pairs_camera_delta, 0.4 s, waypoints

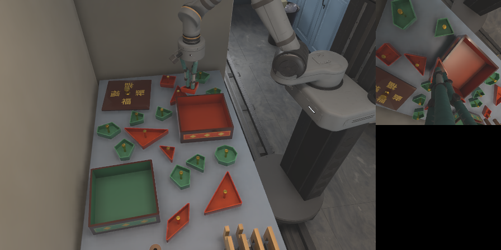R 13 -169 1168, 0 69 72, 100 4 -4, 12. Base. Camera 856, 0 -69 -73

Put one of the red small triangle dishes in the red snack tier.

position x=-7 y=+16 z=-17 rotation rx=+0.0 ry=+11.3 rz=+11.9 grip=-4 | base forward=+0 left=+0 turn_left=+0.0
